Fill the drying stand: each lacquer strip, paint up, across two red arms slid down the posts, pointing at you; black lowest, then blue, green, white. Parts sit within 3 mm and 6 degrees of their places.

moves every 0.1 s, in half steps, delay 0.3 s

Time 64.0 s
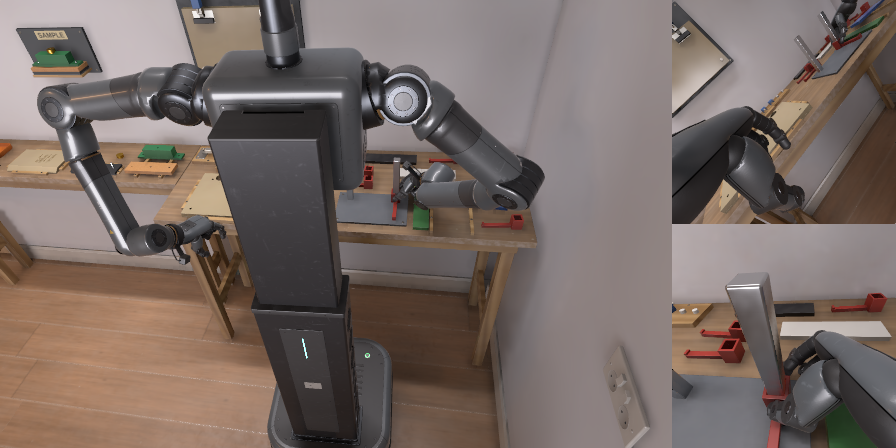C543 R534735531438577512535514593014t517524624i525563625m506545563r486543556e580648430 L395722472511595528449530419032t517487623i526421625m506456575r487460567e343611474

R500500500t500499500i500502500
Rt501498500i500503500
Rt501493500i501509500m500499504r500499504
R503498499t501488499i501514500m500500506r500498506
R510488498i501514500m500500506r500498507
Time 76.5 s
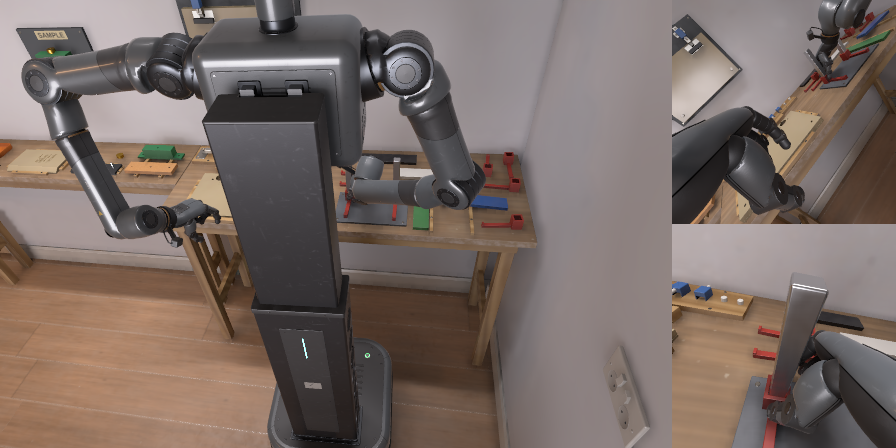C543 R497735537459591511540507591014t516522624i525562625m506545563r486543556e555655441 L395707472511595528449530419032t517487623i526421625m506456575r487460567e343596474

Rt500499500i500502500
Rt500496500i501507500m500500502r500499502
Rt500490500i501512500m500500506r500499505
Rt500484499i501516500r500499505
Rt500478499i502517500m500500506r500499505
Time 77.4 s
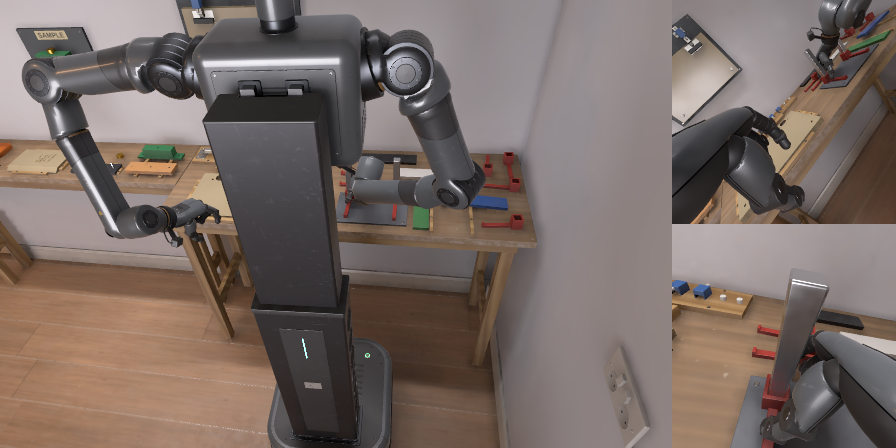C543 R497736537459591510540508591047t517501623i527584625m506544571r487541562e555655441 L395707472511595528449530419032t517487623i526421625m506456575r487460567e343596474

R534434503502498496500t500506501e550472497
R541446539505498485500r500500501e537480526
R545468578509498471500e512498559
R544486604503496461500t500501500e495506591
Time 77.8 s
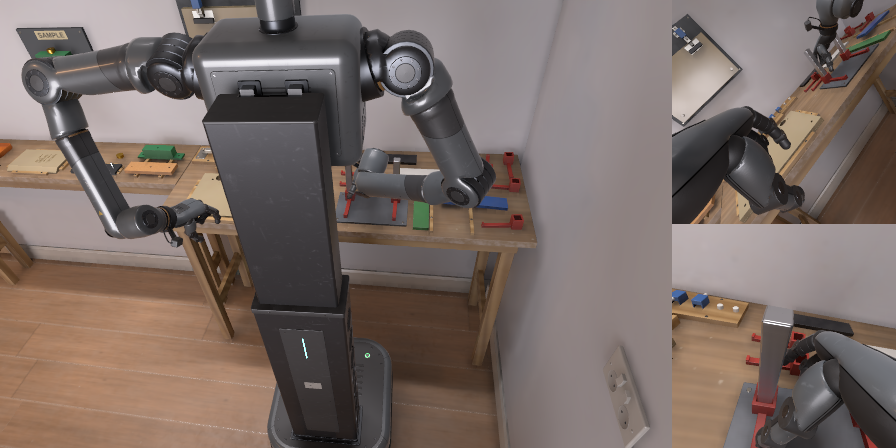C543 R501727536459591511540507591055t517497623i528594625m506543574r487540566e559653439 L395707472511595528449530419032t517487623i526421625m506456575r487460567e343596474

R540496613494496455500e483506611
R538496617489494453500e472500622
R537496614485494451500e460492623
R534498606484494453500e451484619
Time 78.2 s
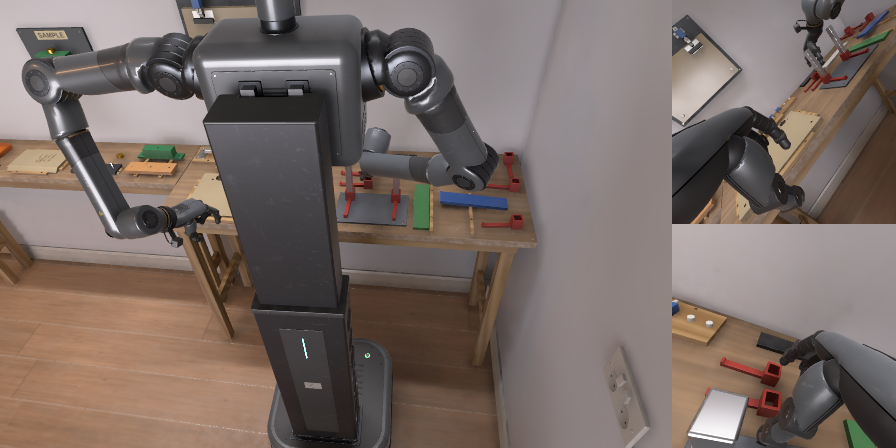C543 R512721553481597512538496593054t517499624i528594625m506543575r487540567e564651451 L395707472510595528449530419032t517487623i526421625m506456575r487460567e343597474

R531502598485496456500e443480608
R526510583489496462500e438480590
R520516562491496472500e442482568
R513522539495498482500
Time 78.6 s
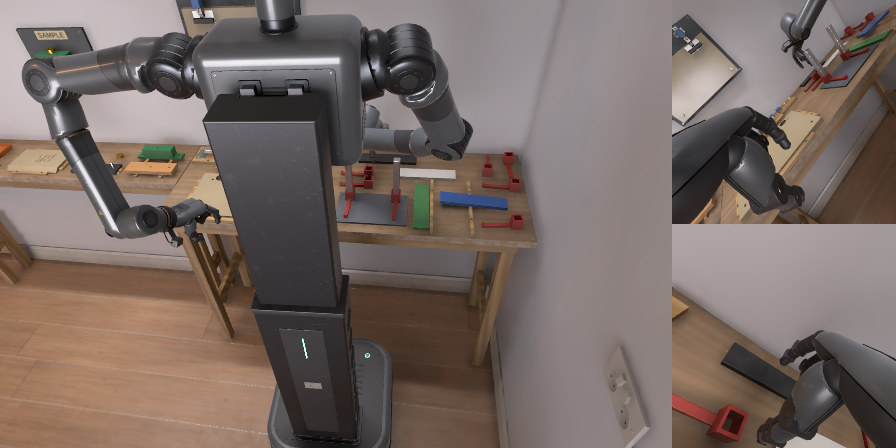C543 R521721577516599501532494595053t517499624i528594625m506543575r487540567e556650477 L395707472510595528449530419032t517487623i526421625m506456575r487460567e343596474

R506522516500500491500
R503514504
hold
hold
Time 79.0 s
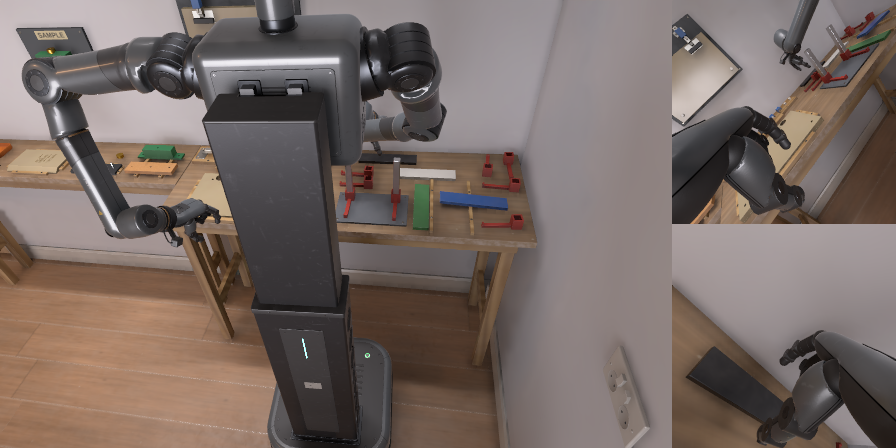C543 R525725589534594495529494596053t517499624i528594625m506543575r487540567e542646494 L395708472511595528449530419032t517487623i526421625m506456575r487460567e343596474

hold
R508522497t500504500i500497500
R513542495497500501500
R516552494t500504500i500497500
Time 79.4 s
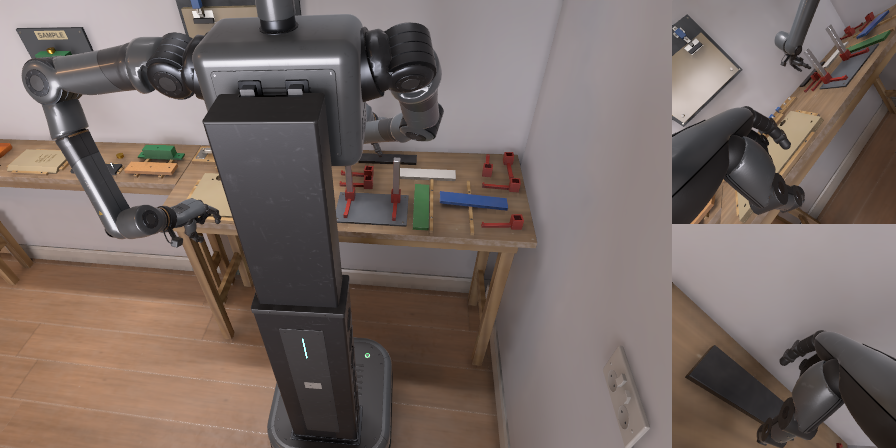C543 R525725589534594496529494596053t517499624i528594625m506543575r487540567e541646494 L395707472511595528449530419032t517487623i526421625m506456575r487460567e343596474

R515550496t500504500i500497500
R513540495t500504500i500497500
R507524499t500504500i500497500
R504512500t500504500i500497500
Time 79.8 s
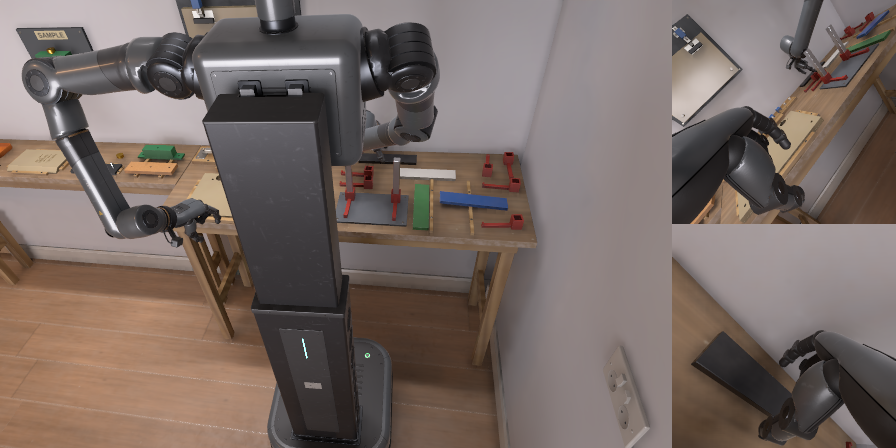C543 R528734588534594495529495596047t517503624i528591625m506543575r487540567e538646494 L395707472511595528449530419032t517487623i526421625m506456575r487460567e343596474

Rt500504500i500497500
Ri500497500
Ri500497500
Ri500496500
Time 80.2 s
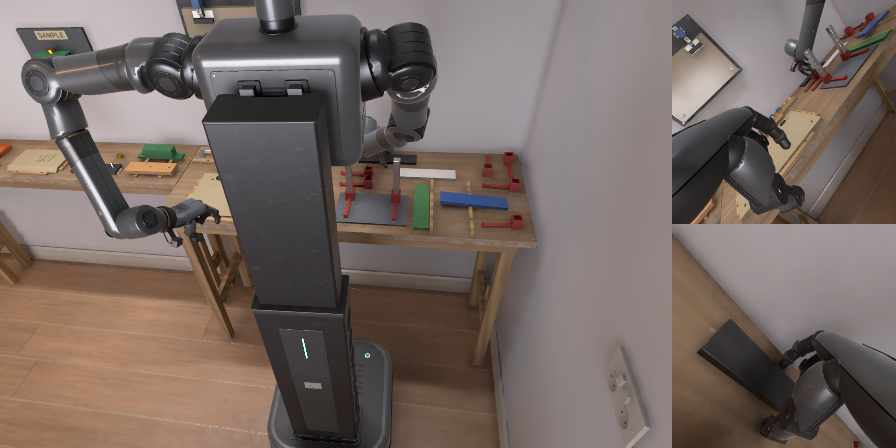C543 R529738588534594495529495596043t516506624i527588625m506543575r487540567e534646495 L395707472511595528449530419032t517487623i526421625m506456575r487460567e343596474

hold
Ri500496500
Rt501499500i500496500
Ri500496500
Ri500496500
Ri500496500
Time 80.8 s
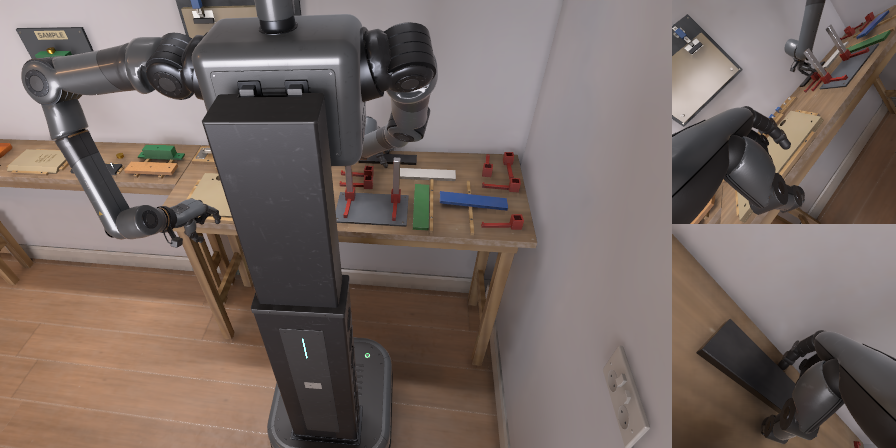C543 R529738588534594495529495596041t516506623i527585625m506543575r487540567e534646495 L395707472511595528449530419032t517487623i526421625m506456575r487460567e343596474

Ri500496500
Ri500496500
Ri500495500
hold
Ri500495500
hold
Ri500495500
hold
Ri500495500
Ri500495500
hold
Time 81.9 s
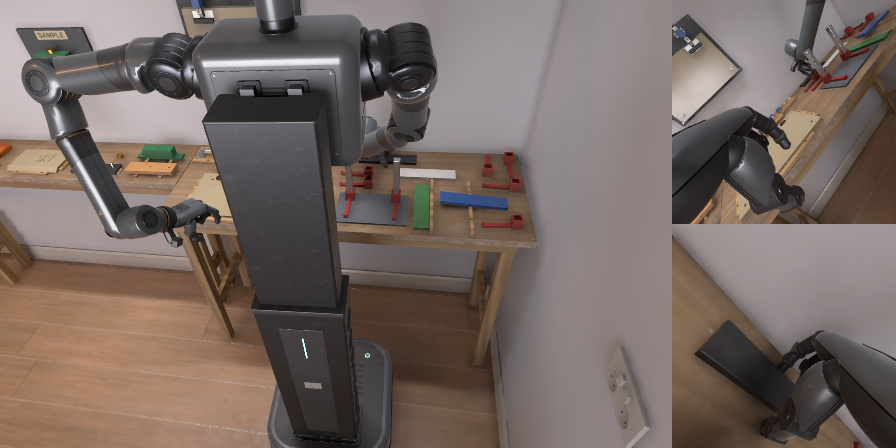C543 R530738588534594495529494596040t516505623i527580625m506543575r487540567e534646495 L395707472511595528449530419032t517487623i526421625m506456575r487460567e343596474

Ri500495499
R500500500500500500500i500494499
hold
Rt501504500i500498500r500500499
Rt501506500i500498500m500500498r500500497
Rm500500497
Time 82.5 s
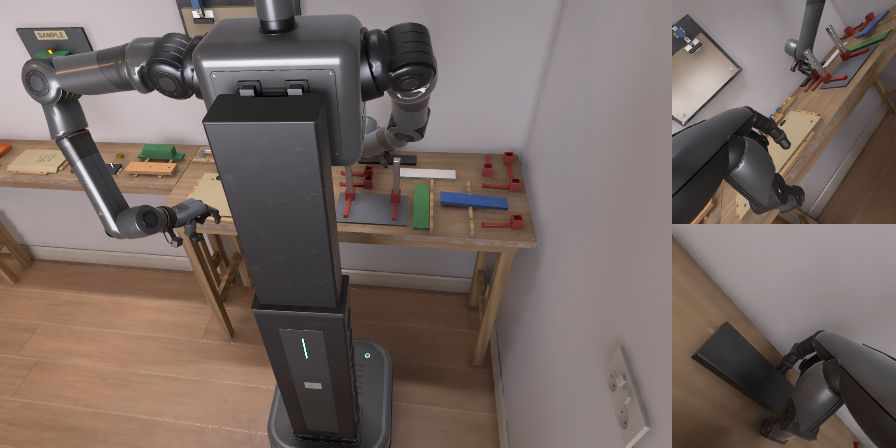C543 R530738588534594495529494596037t516505623i526575625m506543575r487540567e534647495 L395707472511595528449530419032t517487623i526421625m506456575r487460567e343596474

Rt500503500i500501500m500500498
Rt500498500i501508500m500500501r500500501
Rt500495500i501514500m500500503r500500502
Ri501513500r500500503
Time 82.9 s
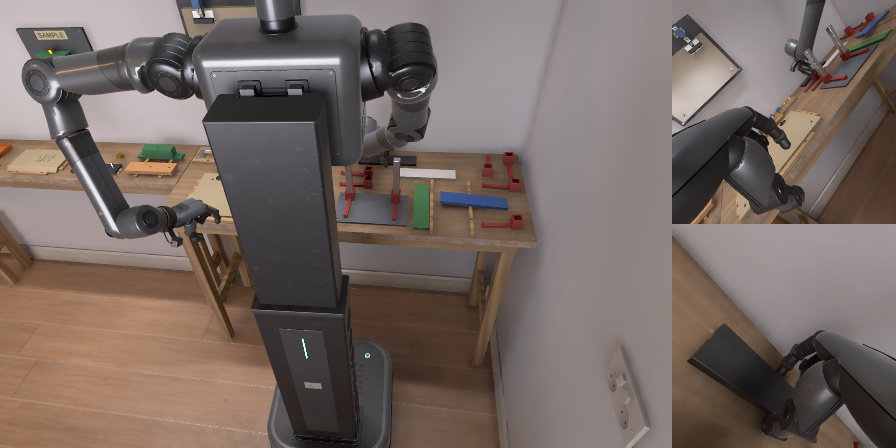C543 R530738588534594495529494596032t517509623i526573625m506543573r487540564e534647495 L395707472511595528449530419032t517487623i526421625m506456575r487460567e343596474

Rt500495500
Rr500500501
hold
hold
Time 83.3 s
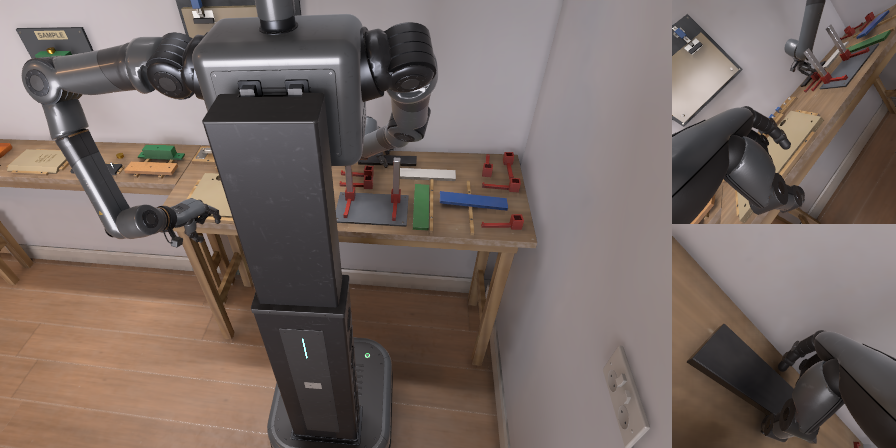C543 R530738588534594495529494596041t517506623i527585625m506543575r487540566e534647495 L395707472511595528449530419032t517487623i526421625m506456575r487460567e343596474

Rt500501500
hold
Rt501502500
hold
Rt501500500i500501500
R498490499t501494500i501506500
R492476498t501493500
R487458500t500495500
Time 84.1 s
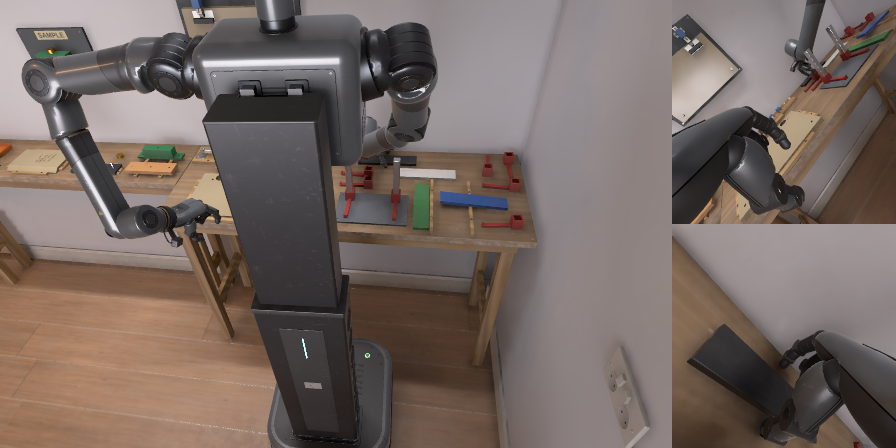C543 R530738588534594495529494596045t517504623i527588625m506543575r487540567e534647495 L395707472511595528449530419032t517487623i526421625m506456575r487460567e343596474

R480444500
R482450500t499500500
R488464503
R493480501
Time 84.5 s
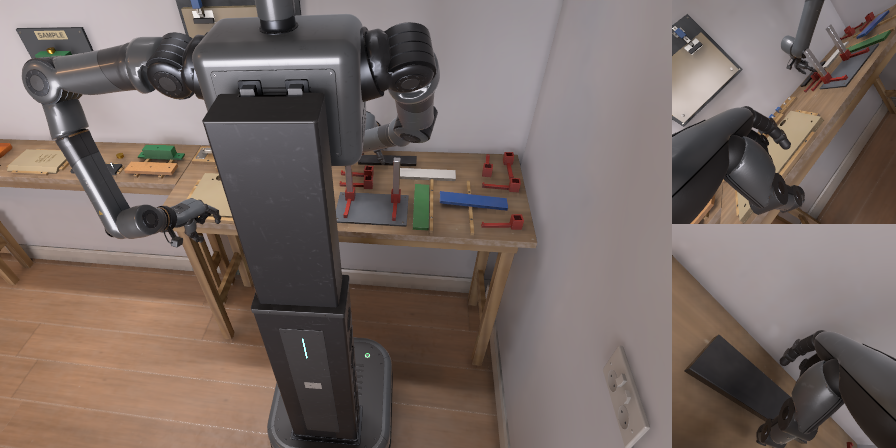C543 R527731588534594496529494596054t517498623i528594625m506543575r487540567e538647494 L395707472511595528449530419032t517487623i526421625m506456575r487460567e343596474

hold
R500500500
hold
hold
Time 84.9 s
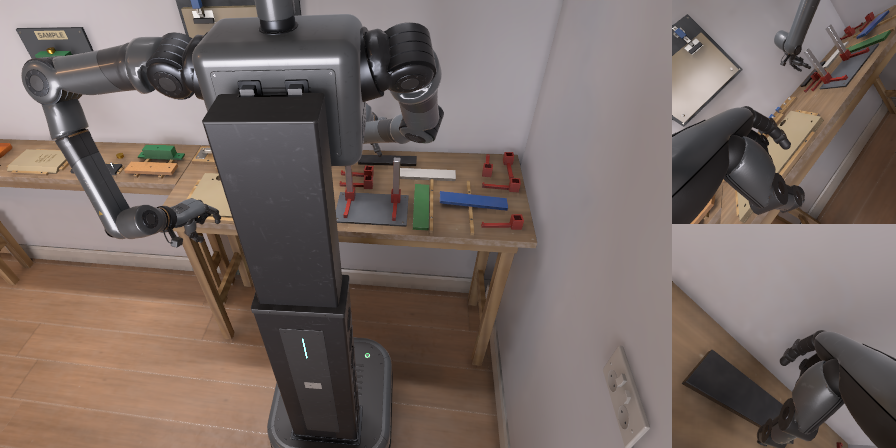C543 R525725588534594495529494596053t517499623i528594625m506543575r487540567e541647493 L395707472511595528449530419032t517487623i526421625m506456575r487460567e343596474

R502502501
R505504504500498500500
hold
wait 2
R504514495t500505500i499494500
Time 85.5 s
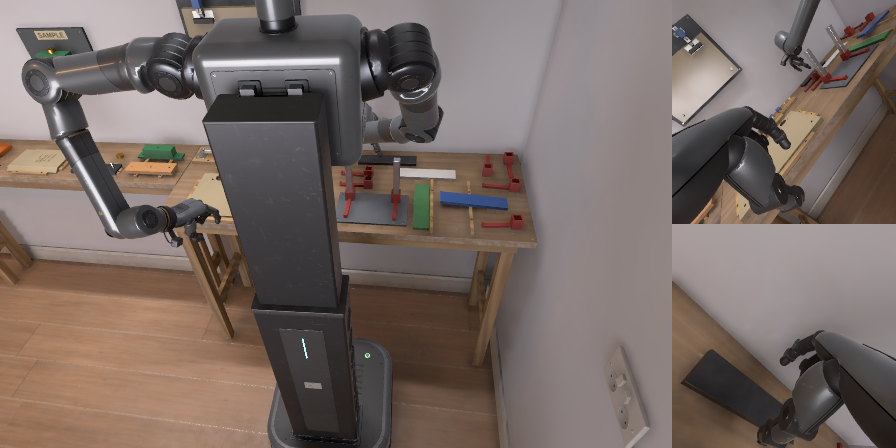C543 R525725589534594495528494596053t517499623i528594625m506543575r487540567e541646493 L395707472511595528449530419032t517487623i526421625m506456575r487460567e343596474

R510528489t500506500
R513540486t500506500i499494500
R514544489t500505500i499494500
R513544491t500505500i499494500
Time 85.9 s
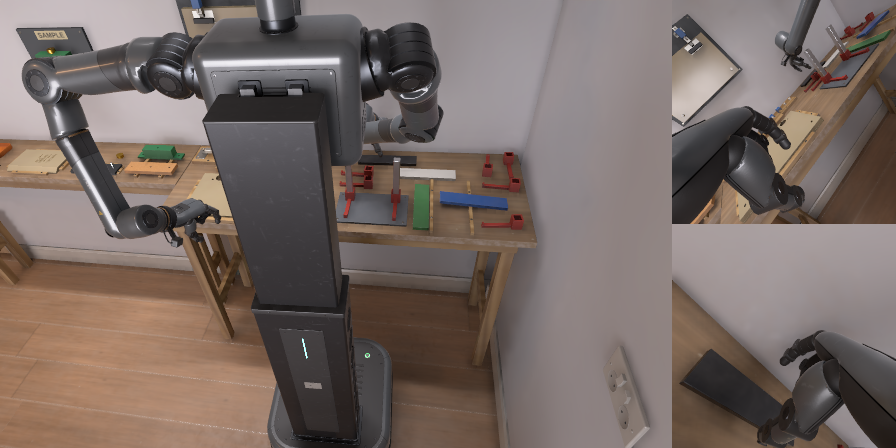C543 R526726589534594496528494596052t517500623i528592625m506543575r487540567e541646493 L395707472511595528449530419032t517487623i526421625m506456575r487460567e343596474

R511534494t500505500i499494500
R508524497t500504500i499495500
R505516498t500503500i499495500
Rt500503500i500500501
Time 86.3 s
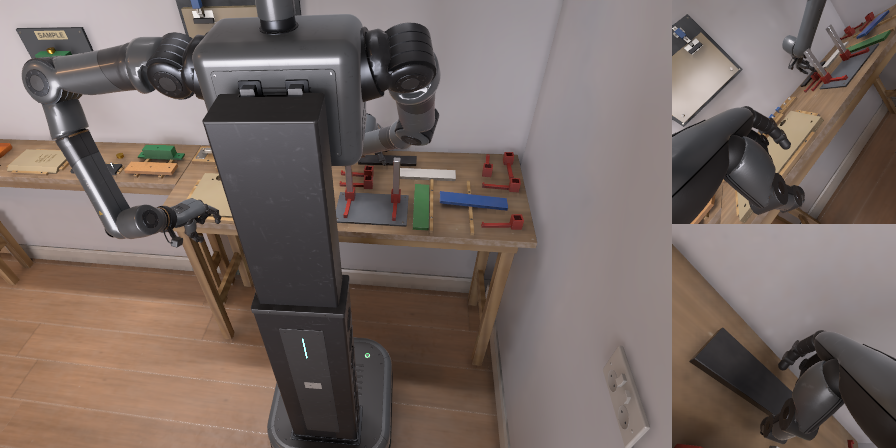C543 R529736586534594495528494596039t517507623i527583625m506543575r487540567e537648492 L395707472510595528449530419032t517487623i526421625m506456575r487460567e343596474

Rt501504500i500501500
hold
Rt501505500
hold
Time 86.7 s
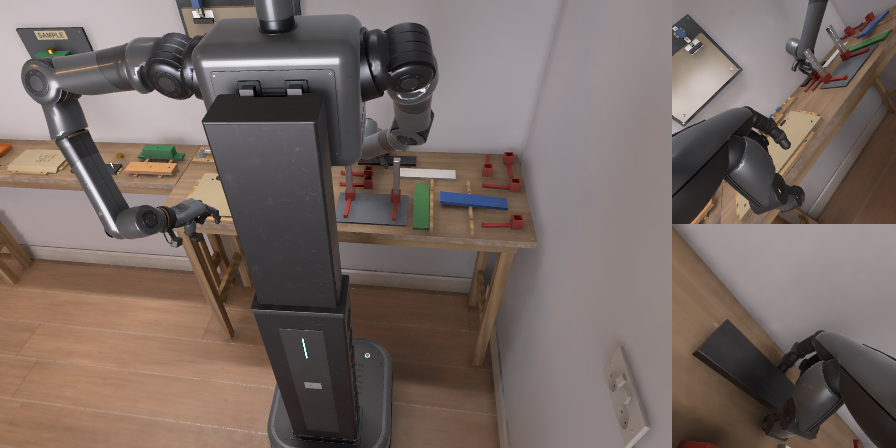C543 R529738586534594496528494596035t516510623i526579625m506543575r487540567e536648493 L395707472511595528449530419032t517487623i526421625m506456575r487460567e343596474

R504506500
Rt501505500
hold
Rt501505500
Rt501505500
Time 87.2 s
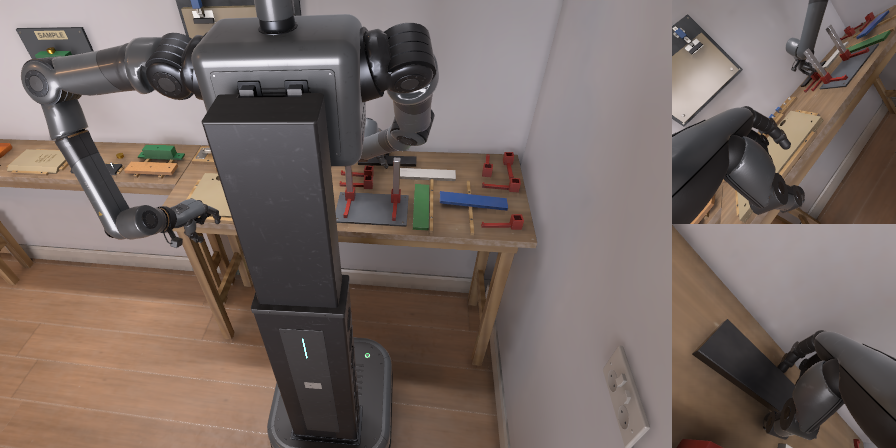C543 R529738586534594496528494596033t516512623i527580625m506543575r487540567e536648493 L395707472511595528449530419032t517487623i526421625m506456575r487460567e343597474

hold
Rt501505500
Rt501501500i500499500
Rt502510499i499490499m500500498r500500498
Rt502519498i498482497m500500497r500500497
Rt503525496i498476495m500500497
Rt503521496m500500497r500500497
Rt503523495i498477494m500500497r500500497
Rt504523495m500500497r500500497
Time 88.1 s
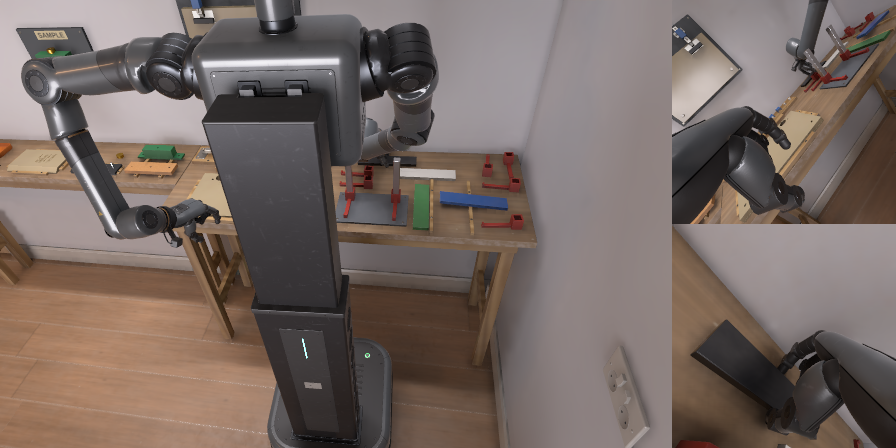C543 R530738586534594496528494596026t516517623i526576624m506544573r487540565e536648493 L395707472511595528449530419032t517487623i526421625m506456575r487460567e343596474

R504504497m500500497r500500497
R504490497
R504472495m500500497r500501497
R507444490e555498486
